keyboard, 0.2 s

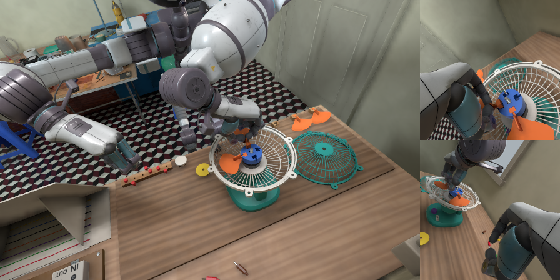R -259 394 296, 16 98 -7, 89 -17 -42, 4, tips 25 41 133, 27 76 135, 9 54 93. L 41 452 410, 5 100 5, -92 7 -39, 0, tips 24 -48 133, 27 -67 135, 9 -56 78. Base. Camera 1454, -10 73 67, 99 13 0

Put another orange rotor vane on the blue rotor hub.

L> d1 f5
